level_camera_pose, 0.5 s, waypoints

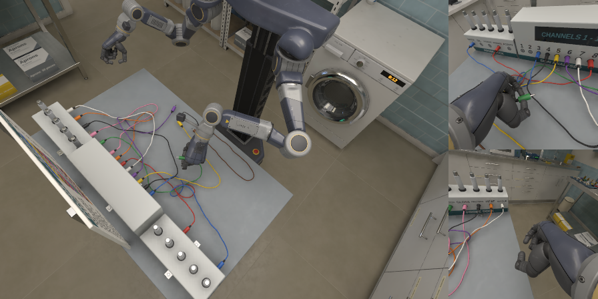R -393 851 857, 9 91 -41, -98 0 -21, 10, tips 17 29 107, 17 65 108, 7 44 74, -10 41 66, -21 39 60. L -73 906 435, -42 90 14, 5 -13 99, 2, tips 18 -34 106, 18 -58 108, 6 -45 63, -11 -43 56, -22 -42 51. Base. Camera 982, 9 88 47, 100 -10 0
R402713464509591459402500479010t500500500i500500500m500500500r500500500l500500500 L482727359458590514505487599002t500500500i500500500m500500500r500500500l500500500 B500500500

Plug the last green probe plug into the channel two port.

Rt499500500 L482725345455589503470482594000t500494497i501506496m500501500r500499500l501500500
